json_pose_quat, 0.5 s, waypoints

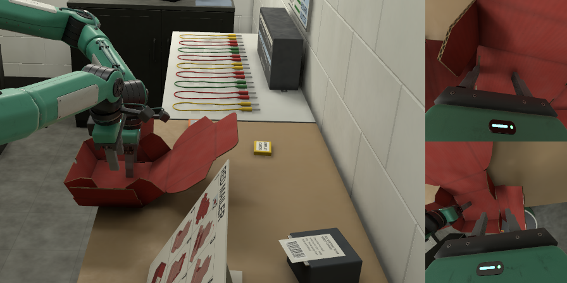R 570 -102 159, 8 28 -96, -9 -95 -29, 42. L 577 127 15, 0 0 -100, 0 -100 0, 75. Base. Camera 736 -1268 773, 4 90 -44, 100 -2 4
{"right": {"position": [0.570, -0.102, 0.159], "rotation": [0.144, -0.988, 0.050, -0.034], "gripper": 0.042}, "left": {"position": [0.577, 0.127, 0.015], "rotation": [0.001, -1.000, 0.000, -0.001], "gripper": 0.075}, "base": [0.000, 0.000, 0.000]}

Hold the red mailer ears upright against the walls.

{"right": {"position": [0.607, -0.067, 0.157], "rotation": [-0.001, -0.996, 0.017, 0.087], "gripper": 0.050}, "left": {"position": [0.576, 0.132, 0.002], "rotation": [0.004, -1.000, 0.001, 0.001]}}
